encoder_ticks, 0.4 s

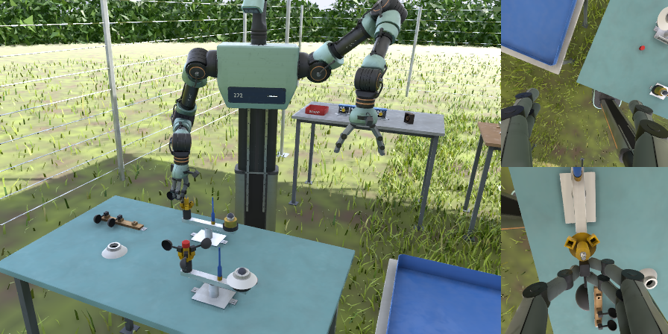R joints -34 19 129 12 -93 32, 242 -297 167, 2 -6 -100, 94 -35 4, 6, tips 0 -13 145, 12 13 146, -12 8 146. L joints -21 136 122 121 -49 119, 411 363 452, 0 0 -100, 0 -100 0, 126, tips 0 75 145, 12 -74 147, -12 -74 147. Torso joints 929. Base. Camera 1724 59 885, -93 -5 -36, -5 100 2
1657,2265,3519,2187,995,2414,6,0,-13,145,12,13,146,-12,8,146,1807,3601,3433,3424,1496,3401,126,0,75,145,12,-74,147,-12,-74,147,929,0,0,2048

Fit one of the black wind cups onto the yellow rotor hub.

1657,2248,3498,2175,1013,2400,0,0,0,139,12,2,142,-12,-3,142,1807,3600,3432,3424,1495,3400,126,0,75,145,12,-74,147,-12,-74,147,929,0,0,2048
